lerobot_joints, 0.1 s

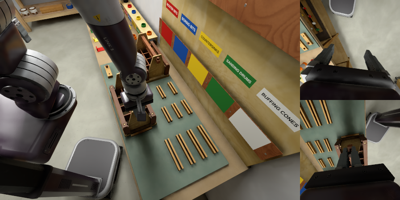R joints 77 5 36 123 0 16 -108, 116 -438 208, 0 0 -100, -51 86 0, 13. L joints -3 8 16 117 0 39 3, 375 173 301, 0 0 -100, 0 100 0, 94. Torso joints 823. Base. Camera -134 -513 679, 55 7 -83, 13 -99 0
{"right_j1.pos": 77.4, "right_j2.pos": 5.3, "right_j3.pos": 35.5, "right_j4.pos": 122.9, "right_j5.pos": -0.3, "right_j6.pos": 16.3, "right_j7.pos": -107.6, "right_grip.pos": 14, "left_j1.pos": -2.7, "left_j2.pos": 8.1, "left_j3.pos": 16.1, "left_j4.pos": 117.2, "left_j5.pos": 0.0, "left_j6.pos": 38.6, "left_j7.pos": 2.7, "left_grip.pos": 100, "t1.pos": 823.3, "forward.pos": 0.0, "left.pos": 0.0, "turn_left.pos": 0.0}

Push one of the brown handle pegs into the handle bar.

{"right_j1.pos": 77.4, "right_j2.pos": 5.8, "right_j3.pos": 36.0, "right_j4.pos": 122.6, "right_j5.pos": -0.3, "right_j6.pos": 15.6, "right_j7.pos": -107.6, "right_grip.pos": 7, "left_j1.pos": -2.8, "left_j2.pos": 8.1, "left_j3.pos": 16.1, "left_j4.pos": 117.2, "left_j5.pos": 0.0, "left_j6.pos": 38.6, "left_j7.pos": 2.8, "left_grip.pos": 100, "t1.pos": 823.2, "forward.pos": 0.1, "left.pos": 0.0, "turn_left.pos": 0.0}
